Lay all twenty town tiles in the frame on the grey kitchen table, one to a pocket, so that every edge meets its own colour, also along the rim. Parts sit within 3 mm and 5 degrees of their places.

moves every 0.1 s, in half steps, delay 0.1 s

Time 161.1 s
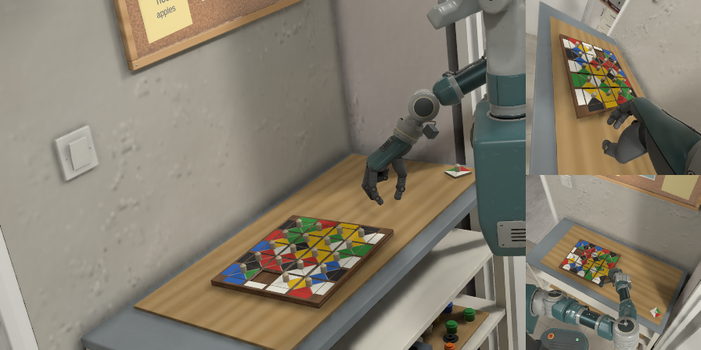C522 R542696681499600500401499488028t515525624i524568625m506568625r490540565l479539558e640615672

R588500593500522500500r500500501
R588500593500520500500
R590500592502520499500
R590500592500520497500
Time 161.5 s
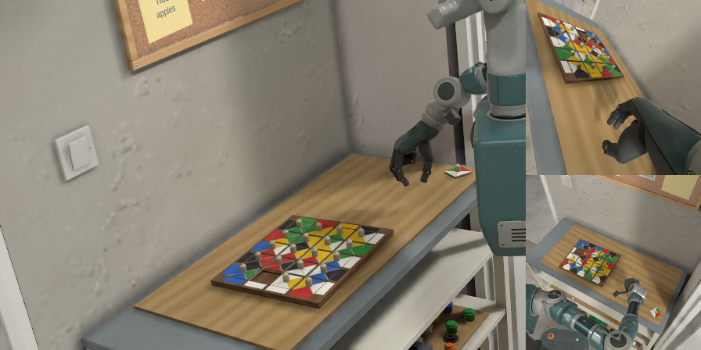C522 R558696699499600500400499502028t515525624i524568625m506568625r490540566l478539559e649616665

R588500593500520497500
R587500592502520499500
R579500585502520499500
R571502574500518500500
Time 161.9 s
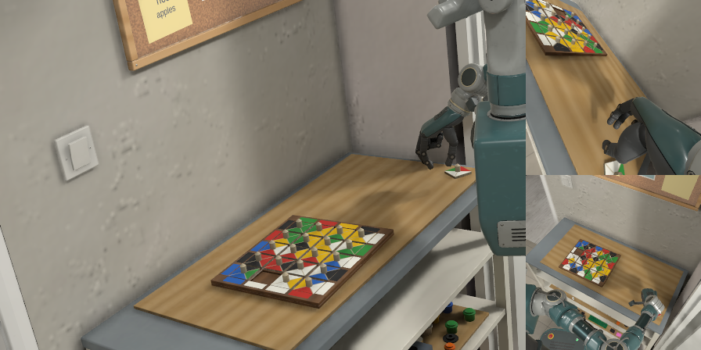C522 R578696721500600500402500518028t515525624i524568625m506568625r490540566l478539560e654621660

R556510558499514498500
R542514544502510499500
R523516526
R510514513502502499500
